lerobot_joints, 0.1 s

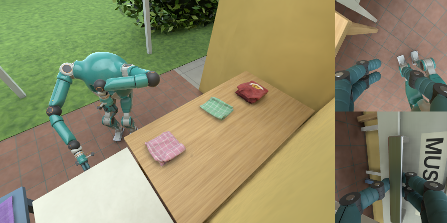R joints 88 32 -72 59 -149 9 -140, 738 41 662, 66 60 -44, 32 30 90, 0, tips 0 -6 143, 12 10 144, -12 8 144. L joints 138 75 -83 126 -66 87 -29, 399 145 929, 0 0 -100, -33 -94 0, 32, tips 0 25 145, 12 -24 146, -12 -24 146. Torso joints 336. Base. Camera 1075 550 1763, -65 -2 -76, -5 100 2
{"right_j1.pos": 87.6, "right_j2.pos": 31.6, "right_j3.pos": -71.7, "right_j4.pos": 59.2, "right_j5.pos": -149.3, "right_j6.pos": 8.9, "right_j7.pos": -139.8, "right_grip.pos": 0, "right_thumb_x.pos": 0.0, "right_thumb_y.pos": -6.3, "right_thumb_z.pos": 143.0, "right_index_x.pos": 11.5, "right_index_y.pos": 10.0, "right_index_z.pos": 144.3, "right_middle_x.pos": -11.5, "right_middle_y.pos": 7.9, "right_middle_z.pos": 143.6, "left_j1.pos": 138.3, "left_j2.pos": 74.8, "left_j3.pos": -83.4, "left_j4.pos": 126.1, "left_j5.pos": -65.9, "left_j6.pos": 87.2, "left_j7.pos": -29.4, "left_grip.pos": 26, "left_thumb_x.pos": 0.0, "left_thumb_y.pos": 25.5, "left_thumb_z.pos": 145.1, "left_index_x.pos": 11.5, "left_index_y.pos": -23.8, "left_index_z.pos": 146.1, "left_middle_x.pos": -11.5, "left_middle_y.pos": -24.2, "left_middle_z.pos": 146.4, "t1.pos": 336.2, "forward.pos": 0.0, "left.pos": 0.0, "turn_left.pos": 0.0}

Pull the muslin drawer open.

{"right_j1.pos": 86.5, "right_j2.pos": 32.5, "right_j3.pos": -69.8, "right_j4.pos": 61.4, "right_j5.pos": -150.7, "right_j6.pos": 9.6, "right_j7.pos": -140.0, "right_grip.pos": 0, "right_thumb_x.pos": 0.0, "right_thumb_y.pos": 18.2, "right_thumb_z.pos": 126.8, "right_index_x.pos": 11.5, "right_index_y.pos": -7.3, "right_index_z.pos": 135.4, "right_middle_x.pos": -11.5, "right_middle_y.pos": -8.2, "right_middle_z.pos": 135.2, "left_j1.pos": 138.5, "left_j2.pos": 74.8, "left_j3.pos": -83.4, "left_j4.pos": 126.4, "left_j5.pos": -65.9, "left_j6.pos": 87.2, "left_j7.pos": -29.0, "left_grip.pos": 26, "left_thumb_x.pos": 0.0, "left_thumb_y.pos": 25.3, "left_thumb_z.pos": 145.0, "left_index_x.pos": 11.5, "left_index_y.pos": -23.9, "left_index_z.pos": 146.1, "left_middle_x.pos": -11.5, "left_middle_y.pos": -24.0, "left_middle_z.pos": 146.5, "t1.pos": 336.4, "forward.pos": -0.1, "left.pos": 0.0, "turn_left.pos": 0.0}
